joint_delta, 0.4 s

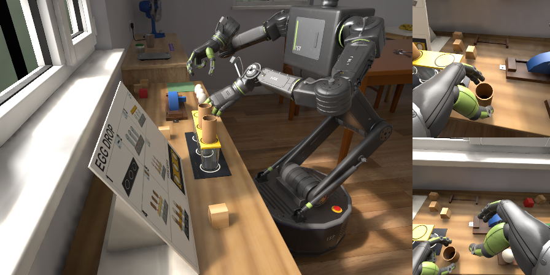R joints 57 41 -50 125 35 -91 102, 505 -114 189, 26 49 -83, 87 -49 -1, 59, tips 15 10 124, 24 84 125, 6 83 125, -10 40 66, -21 39 60. L joints 63 31 -83 111 23 -66 114, 501 -12 60, 13 -55 -82, -97 -25 1, 58, tips 15 -10 124, 24 -84 126, 7 -83 125, -9 -40 66, -21 -39 59. Torso joints 306. Base. Camera 898 934 482, -32 -82 -46, -93 37 -1

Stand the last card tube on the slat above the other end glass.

R494510504503503508497501t500499500i500501500m500500500r500501500l501500500 L498498499498496500501497t500494500i500505500m500506500r500500500l500500499 B500500500
